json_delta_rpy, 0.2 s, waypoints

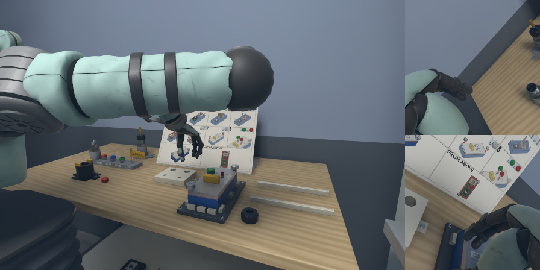R 434 -284 121, 0 0 -100, 93 -37 0, 37, tips 13 15 105, 20 63 106, 5 64 106. L 429 361 329, 0 0 -100, -100 0 0, 81, tips 13 10 103, 18 -89 104, 3 -90 105. Base. Camera -129 -592 321, 89 41 -21, 41 -91 -3

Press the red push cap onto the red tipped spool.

{"right": {"position": {"x": -6.0, "y": 52.2, "z": -0.5}, "rotation": {"roll": 0.0, "pitch": 0.1, "yaw": 6.1}, "thumb": {"thumb_x": -0.3, "thumb_y": 0.0, "thumb_z": 0.0}, "index": {"index_x": 0.0, "index_y": 0.1, "index_z": 0.0}, "middle": {"middle_x": 0.0, "middle_y": -0.8, "middle_z": 0.0}}, "left": {"position": {"x": 0.5, "y": 0.2, "z": -0.2}, "rotation": {"roll": -0.1, "pitch": 0.0, "yaw": 0.0}}}
